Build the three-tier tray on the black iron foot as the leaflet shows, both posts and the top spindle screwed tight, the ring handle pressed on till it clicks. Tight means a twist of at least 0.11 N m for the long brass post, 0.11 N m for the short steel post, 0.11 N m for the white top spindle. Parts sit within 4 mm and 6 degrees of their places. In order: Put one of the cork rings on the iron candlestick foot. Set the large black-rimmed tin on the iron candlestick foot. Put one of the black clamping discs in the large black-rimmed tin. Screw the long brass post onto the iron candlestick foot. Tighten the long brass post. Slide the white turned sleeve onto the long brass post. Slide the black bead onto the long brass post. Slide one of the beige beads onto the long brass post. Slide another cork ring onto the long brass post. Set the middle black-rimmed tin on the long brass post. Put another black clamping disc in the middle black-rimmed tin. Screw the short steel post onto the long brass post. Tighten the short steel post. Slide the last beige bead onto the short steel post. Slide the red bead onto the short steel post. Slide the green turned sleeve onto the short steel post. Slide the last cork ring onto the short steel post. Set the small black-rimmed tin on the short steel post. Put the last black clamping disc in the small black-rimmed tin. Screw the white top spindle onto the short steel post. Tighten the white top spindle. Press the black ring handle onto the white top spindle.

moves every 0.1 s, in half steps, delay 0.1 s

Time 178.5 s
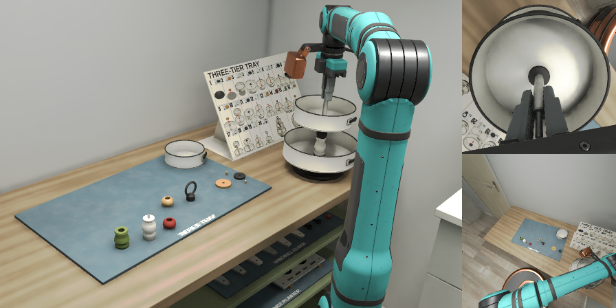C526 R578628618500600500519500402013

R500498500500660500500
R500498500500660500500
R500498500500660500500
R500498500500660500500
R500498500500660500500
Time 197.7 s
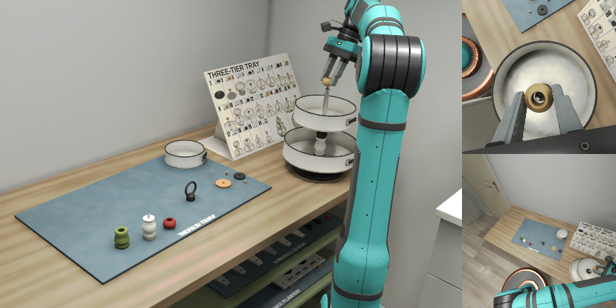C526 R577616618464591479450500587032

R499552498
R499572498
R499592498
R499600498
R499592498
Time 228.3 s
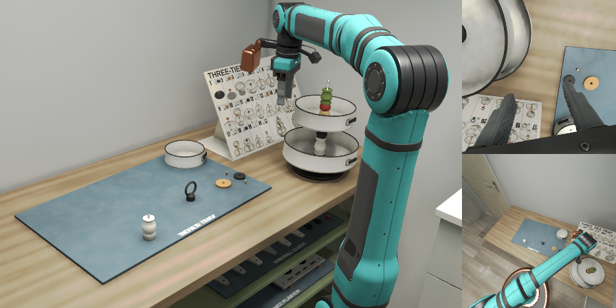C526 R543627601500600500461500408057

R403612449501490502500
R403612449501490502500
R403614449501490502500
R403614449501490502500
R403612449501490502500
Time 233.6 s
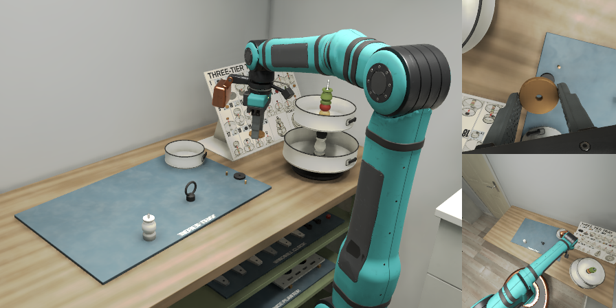C526 R528646594499600500474500403045

R596384550
R596386550499500498500
R597388551
R600392552
R602396553
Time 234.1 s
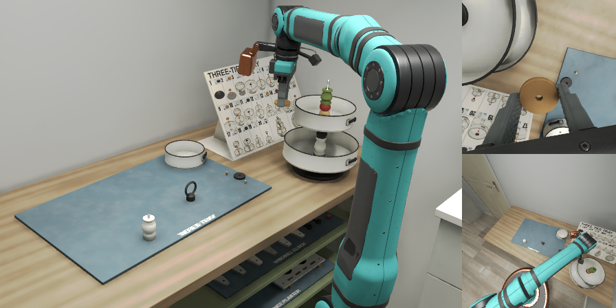C526 R545625604499600500474500403045

R602400553
R599406550
R592428547
R583452543
R568478536
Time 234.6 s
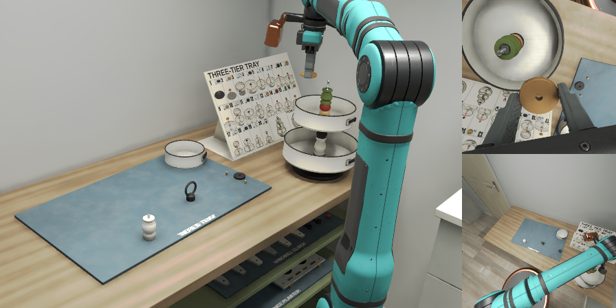C526 R564607614499600500474500403045

R551496527
R532502517
hold
hold
hold
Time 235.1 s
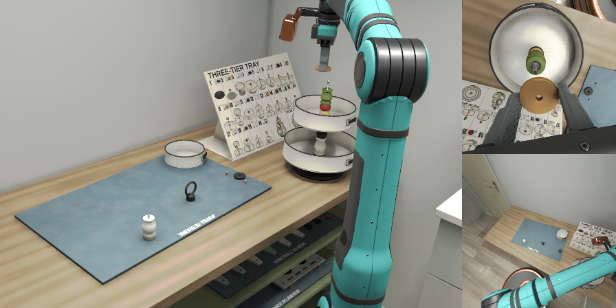C526 R573605619500600500474500403045

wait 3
R498498496
hold
hold
R511508494
R523516492
R529528491
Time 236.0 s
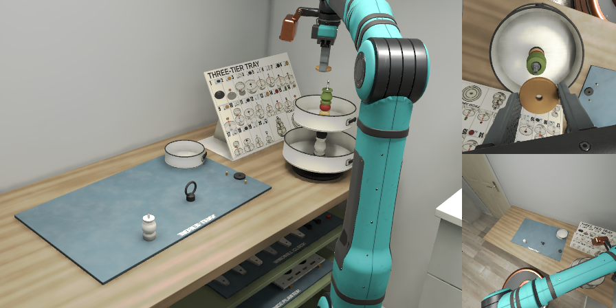C526 R573605619500600500474500403045

R526532490
R518532492
R511530494
R505530497
R502532499
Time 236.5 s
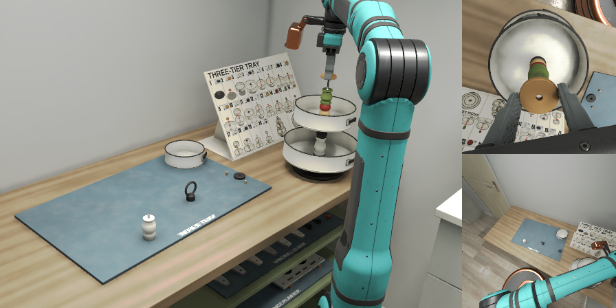C526 R578611618500600500474500403045

R499538498
R499538498
R499528498
hold
R501506497
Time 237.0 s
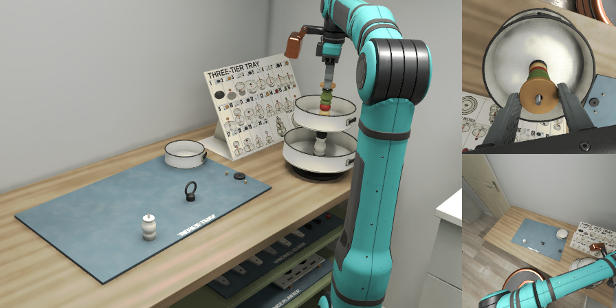C526 R578618618500600500474500403045

hold
hold
R499498498
R499498498500500500513
hold
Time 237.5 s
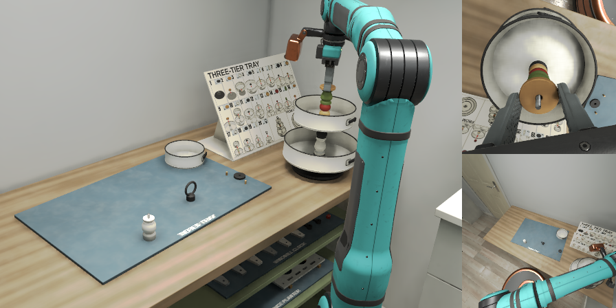C526 R578619618500600500474500403045

hold
hold
R499494498
R499478498
R495456498
R484430495
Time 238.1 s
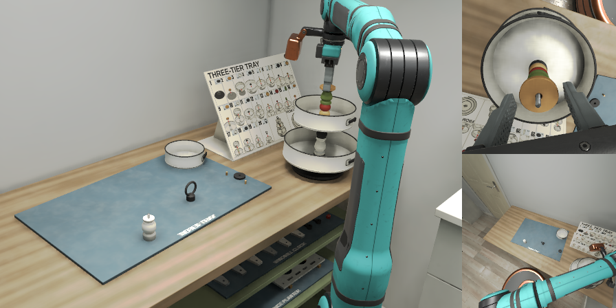C526 R578618618500600500474500403058

R471416493
R454428491
R440456490
R418498488
R398534485
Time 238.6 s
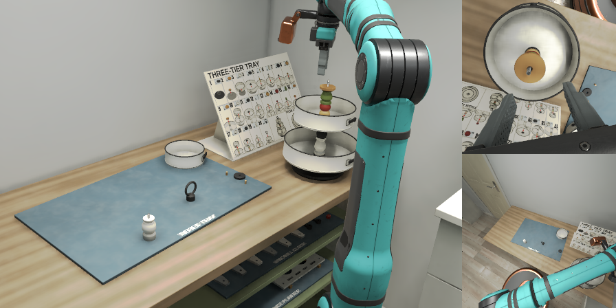C526 R571606617500600500474500403058

R383560482
R373574481500500500462
R368578480
R365580479
R363582480
